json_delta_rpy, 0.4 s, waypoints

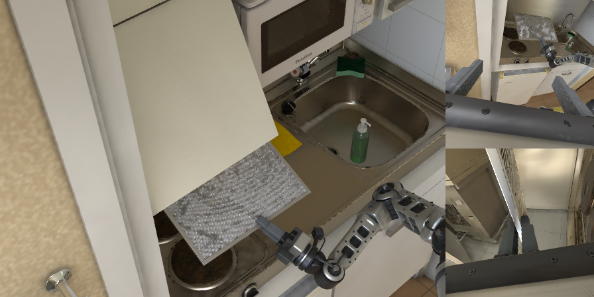R 495 -314 1049, 82 -43 37, 27 -27 -92, 7. L 436 330 1296, 34 -88 -34, -93 -37 3, 110. Camera 433 651 2306, 10 -69 -71, -99 -10 -5

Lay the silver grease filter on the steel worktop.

{"right": {"position": {"x": -112.1, "y": -100.0, "z": -63.6}, "rotation": {"roll": 7.9, "pitch": 8.0, "yaw": 0.0}, "grip": 0.00}, "left": {"position": {"x": -0.3, "y": 0.1, "z": -0.1}}}
